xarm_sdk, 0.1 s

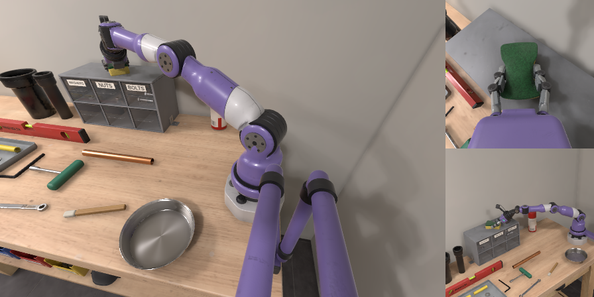R 529 -305 218, 56 -59 -59, -73 -69 -1, 46. Camera 17 316 418, 15 -76 -63, -98 -20 0
arm.set_servo_cartesian([528.6, -305.1, 218.4, -179.4, -54.1, -47.1])
arm.set_gripper_position(477)

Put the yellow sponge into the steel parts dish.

arm.set_servo_cartesian([546.0, -290.3, 214.4, -179.8, -54.6, -40.7])
arm.set_gripper_position(444)
